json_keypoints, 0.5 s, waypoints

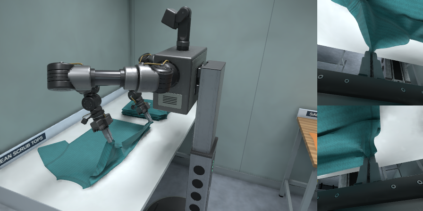R 297 -187 879, -56 0 -83, 0 -100 0, 3. L 307 293 985, -44 0 -90, 0 -100 0, 3. Base. Camera -267 1149 1598, 33 -86 -39, -93 -37 3
{"right": {"points": [364.7, -187.3, 978.7, 297.4, -175.8, 879.3, 297.4, -198.8, 879.3]}, "left": {"points": [360.0, 293.5, 1092.6, 306.9, 281.7, 985.1, 306.8, 305.1, 985.1]}, "base": [0.0, 0.0, 0.000]}

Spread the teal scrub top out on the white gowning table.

{"right": {"points": [386.7, -187.2, 959.7, 314.2, -176.2, 864.1, 314.1, -198.0, 864.2]}, "left": {"points": [410.3, 293.9, 1045.8, 352.7, 281.9, 940.6, 352.6, 305.5, 940.6]}}
